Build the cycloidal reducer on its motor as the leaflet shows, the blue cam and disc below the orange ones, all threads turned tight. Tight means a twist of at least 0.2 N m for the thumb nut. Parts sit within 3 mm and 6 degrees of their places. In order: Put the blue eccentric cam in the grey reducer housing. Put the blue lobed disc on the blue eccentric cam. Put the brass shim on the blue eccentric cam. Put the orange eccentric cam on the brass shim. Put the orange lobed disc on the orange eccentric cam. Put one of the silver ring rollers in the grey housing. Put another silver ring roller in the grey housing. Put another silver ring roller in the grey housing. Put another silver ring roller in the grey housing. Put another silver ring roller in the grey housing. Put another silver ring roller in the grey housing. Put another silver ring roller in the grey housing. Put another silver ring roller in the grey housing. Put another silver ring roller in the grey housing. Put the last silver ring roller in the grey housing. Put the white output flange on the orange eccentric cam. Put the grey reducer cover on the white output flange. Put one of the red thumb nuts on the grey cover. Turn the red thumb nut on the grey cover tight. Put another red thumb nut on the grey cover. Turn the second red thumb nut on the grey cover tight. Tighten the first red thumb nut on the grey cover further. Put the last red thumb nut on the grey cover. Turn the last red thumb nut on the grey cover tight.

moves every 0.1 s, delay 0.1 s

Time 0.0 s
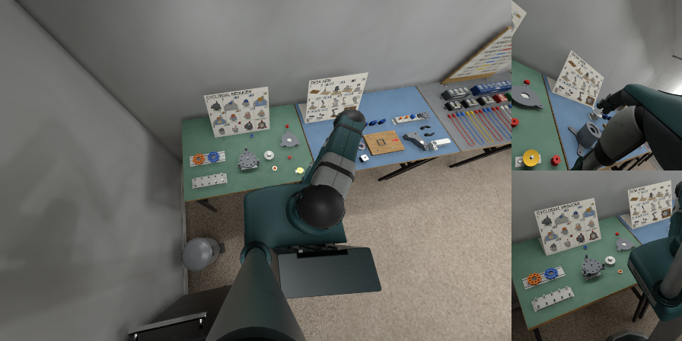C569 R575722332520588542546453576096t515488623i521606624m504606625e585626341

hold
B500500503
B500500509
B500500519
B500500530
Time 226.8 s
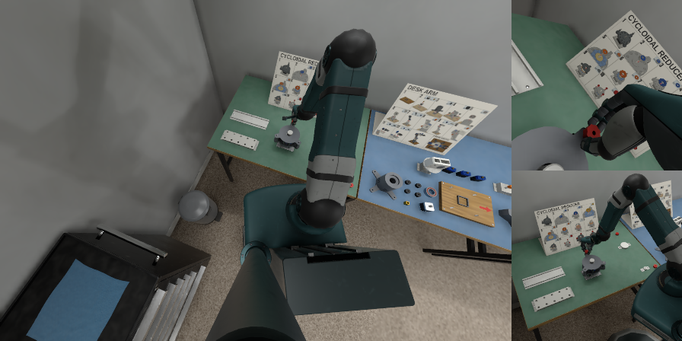C569 R557699400501600498510502600018t515529625i521562625m504562625e553565338

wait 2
Rt501509498i500496499m500496499
Rt500504499i500498499m500498499
Rt500499500i500501500m500501500
Rt500497500i500503500m500502500
Rt500495500i500504500m500504500
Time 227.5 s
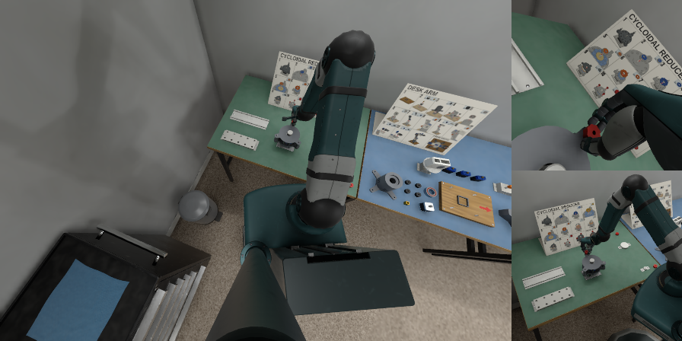C569 R557700400501600498510502600020t515528625i521563625m504563626e553566338

Rt500495500i500506500m500506500
Rt500497500
Rt500499500
Rt500501500
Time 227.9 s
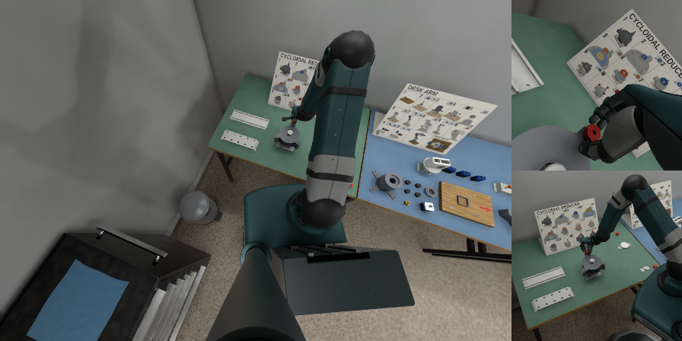C569 R557700400501600498510502600030t515523625i521569625m504569626e553566338

R500500499501501500500
R500500498502502501500
R493500493501500501500
R483500487501498501500
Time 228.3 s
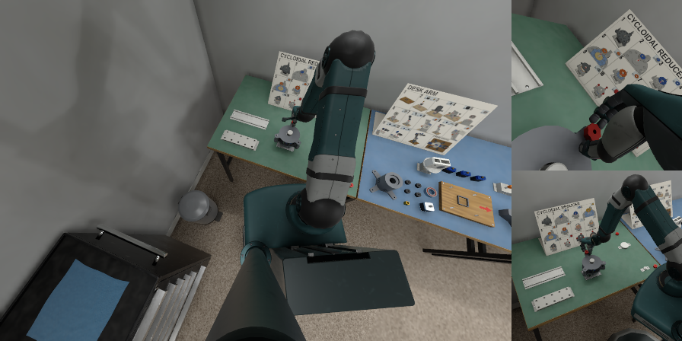C569 R557700399500600500511500599031t515524625i521570625m504570626e553566338

R489500488m500499500
R506500495500502500500
R520500496499504500500m500490497
R525501492499506500500m500488497
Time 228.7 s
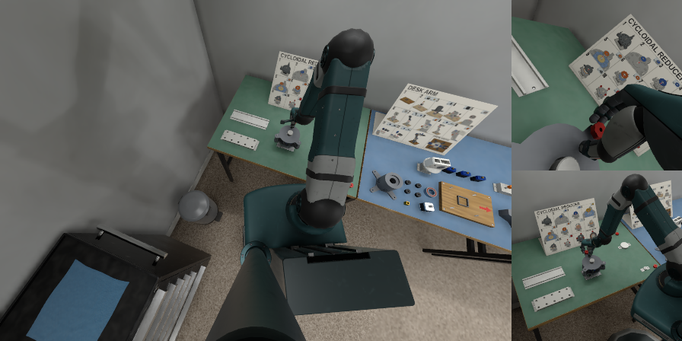C569 R555700397500600501511499599034t515524625i521570625m505577627e552565338

R521501503i499496500m500489497
R514501522i498490499m500495499
R500500526500499500500i499491499m500501501
R486500512500497500500i500498500m500504501
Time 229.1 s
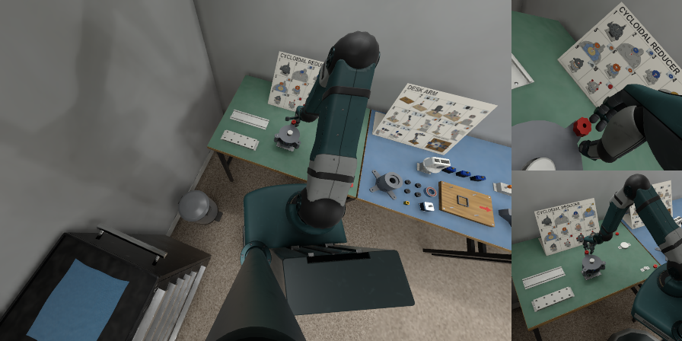C569 R562700402500600500515500599028t515524625i521569625m504565624e555566339

R478499503500495500500i500501500
R476500506500495500500t507504500
R480500496t508506499
R488500476501498500500t506508499
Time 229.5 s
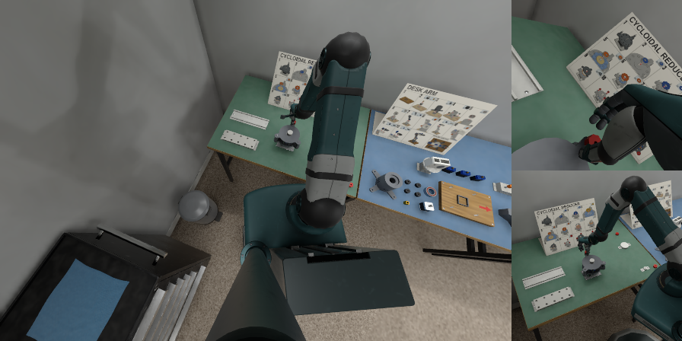C569 R554700404500600500509500600034t514520625i521569625m504569625e552567340

R502499473501501500500t502503499
R515499487500504500500t499500500
R523501495499505500500t498499500
R526501493499506500500m499490497
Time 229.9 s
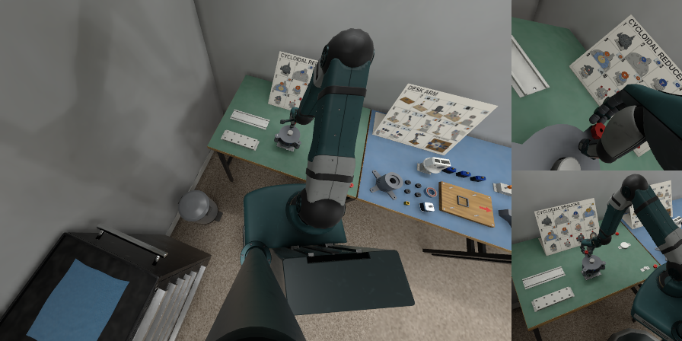C569 R555700397500600501511499599033t517525624i521569625m505577627e552565338

R523501503t499499500m499490497
R515501522i499491499m499494499
R501501526500499500500i499492499m500500501
R486500513500497500500i500498500m500502501
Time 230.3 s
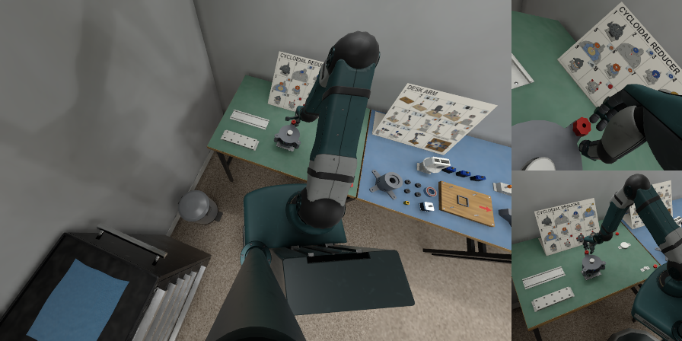C569 R561700402500600500515500599029t515525624i521569625m504567624e555566339

R478499503500496500500i500501500
R475499505501495500500t506504500
R480500496501496500500t507506500m500501500
R488500477t506508500
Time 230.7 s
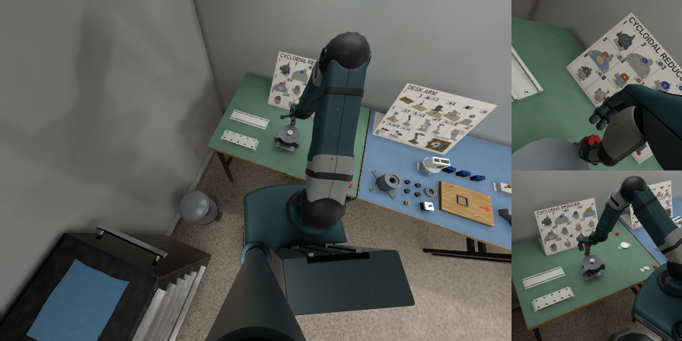C569 R553700404500600500509500600034t514520624i521569625m504569625e552567340

R502500473500501500500t502503500
R515499487500504500500t499500500
R523501495499505500500m500495499
R526502492499506500500m499490498
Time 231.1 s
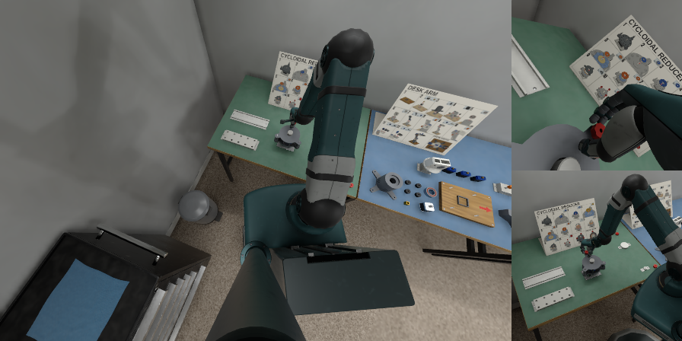C569 R555700397500600501511499599033t516525624i521570625m504577627e552565338

R522501503t499499500m500490498
R515501522i499491499
R501500526500500500500i499491499m500501500
R487500513500497500500i500498500
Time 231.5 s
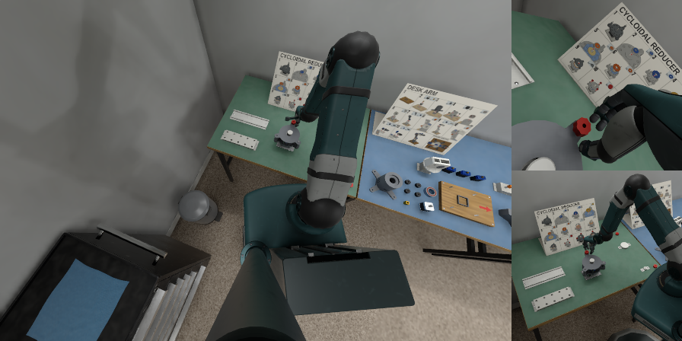C569 R561700402500600500515500599029t515524624i521570625m504567625e555566339

R478499504500495500500
R475499506500495500500t506504500
R480500496t508506500i500501500
R488500476501498500500t506508499
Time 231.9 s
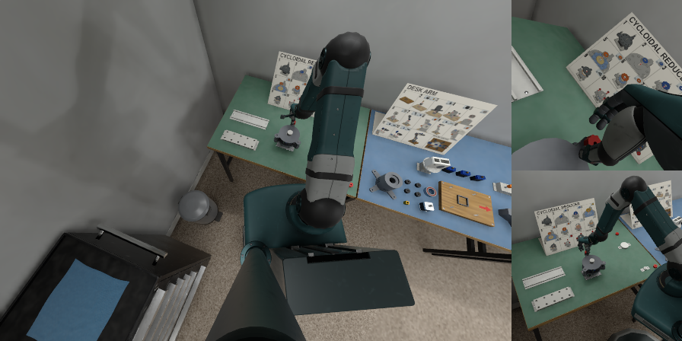C569 R553700404500600500509500600034t513520625i521569625m504569625e552567340

R502500472501501500500t502504500
R514499487500503500500t499500500
R523501495499505500500
R527501493499506500500m499489498
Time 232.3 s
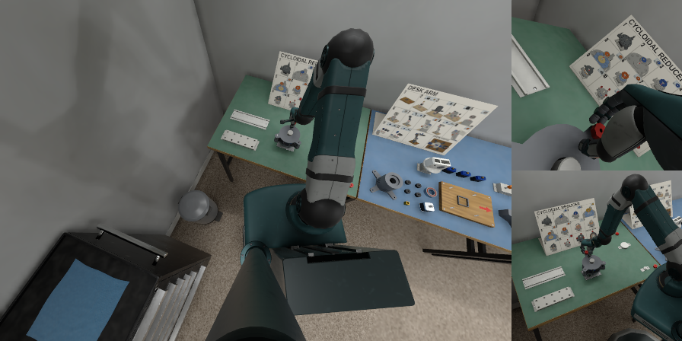C569 R555700397500600501510499599033t516525624i521569625m505577627e552565338

R523501503m500490498
R515501522i498491499
R500501526500500500500i499491499m500501500
R486500513500497500500i500498500
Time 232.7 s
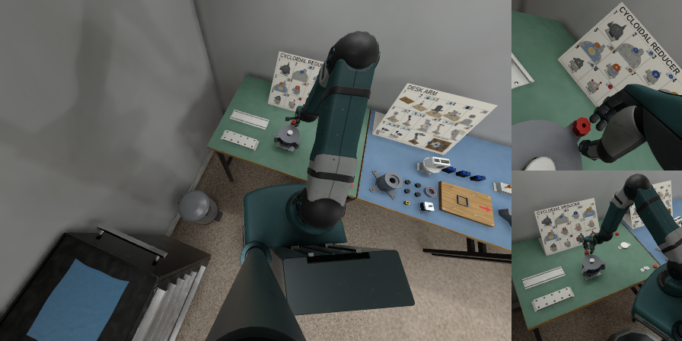C569 R562700402500600500515500599029t516525624i521570626m504567625e555566339

R478499504500496500500
R476499506500495500500i500502500
R480500496501496500500t507506500
R488500476t506508499i500501500
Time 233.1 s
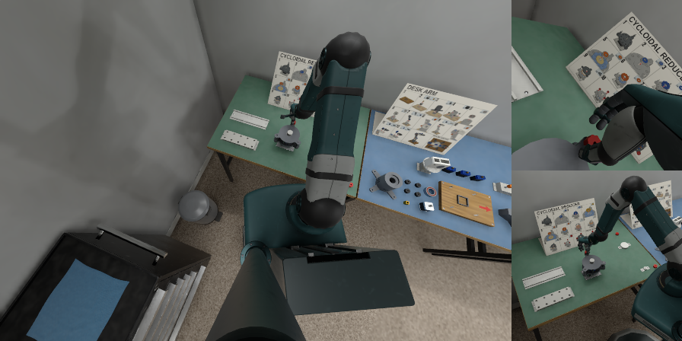C569 R554700404500600500509500600034t514520625i521569625m504569625e552567340

R502500472500501500500t502504499
R515499487500504500500t499500500
R523501495499505500500
R526502493499506500500m499489498
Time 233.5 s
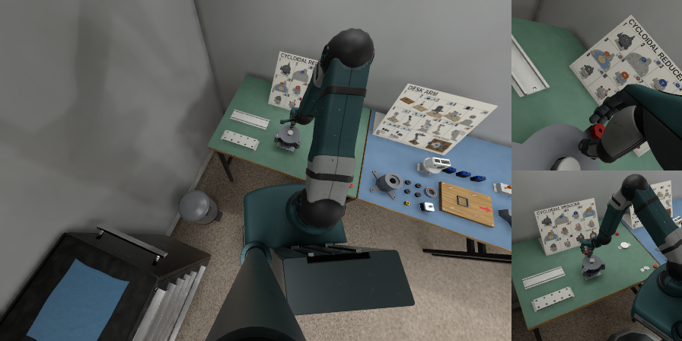C569 R555700397500600501511499599033t516525624i521570626m505577627e552565338

R522501503499505500500m500490497
R515501522i499491499m500495499
R508500528i499491498m500501500
R503500517500500500500i500498500
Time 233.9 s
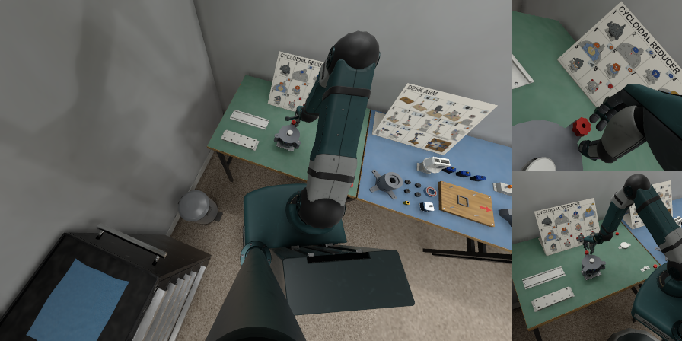C569 R562700402500600500516500599029t515524625i521570626m504567624e555566339

hold
hold
R491500498500498500500i500501500
R481500497500496500500
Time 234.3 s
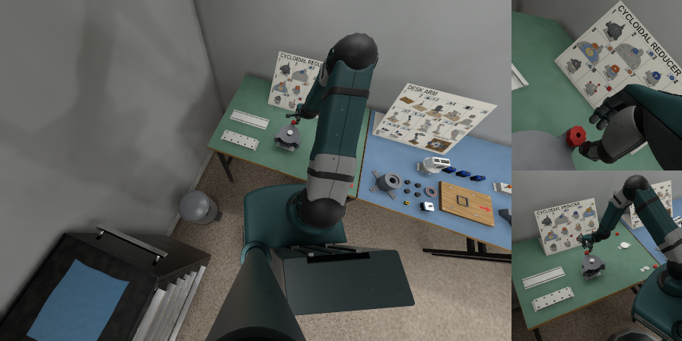C569 R562700404500600500515500599031t514523625i521569626m504569625e556567339

R475500501500495500500t503502500
R475500504501495500500t508504500
R481500490t509507499
R491500473t506508499
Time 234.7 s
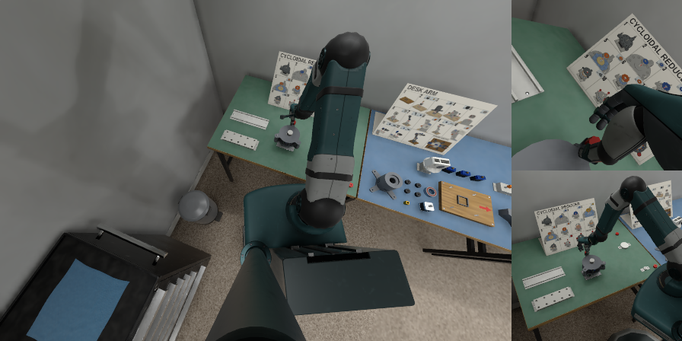C569 R553700404500600500509499600032t515522625i521569626m504569625e552567340

R506499476500502500500t501501500
R518499491500504500500t498499500
R525502495499506500500
R526501494499506500500m499490498
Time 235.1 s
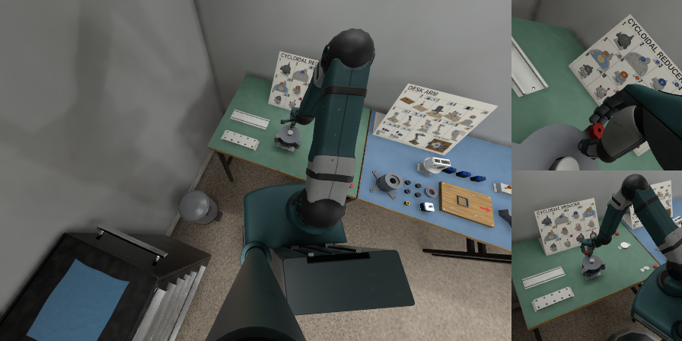C569 R556700397500600501511499599034t516525624i522571626m504577627e552565337

R520501508m500491498
R511501525499501500500i498491498m500497499
R496501523499498500500i499494499m500501500
R484500509500496500500i500499500
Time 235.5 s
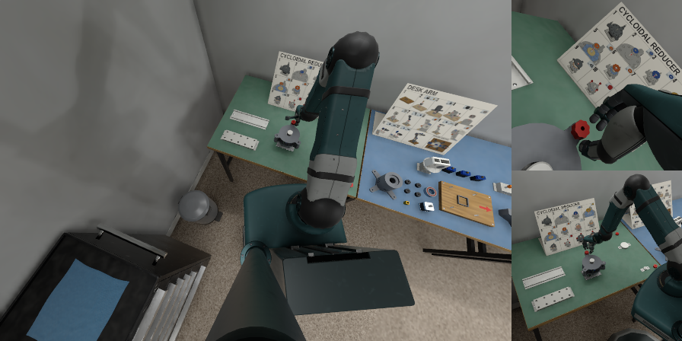C569 R561700402500600500515500599030t515523624i521569625m504567624e555566339

R477499504501495500500
R476500505501496500500t507505500
R482500491500497500500t507507500
R492500473500499500500t505508500
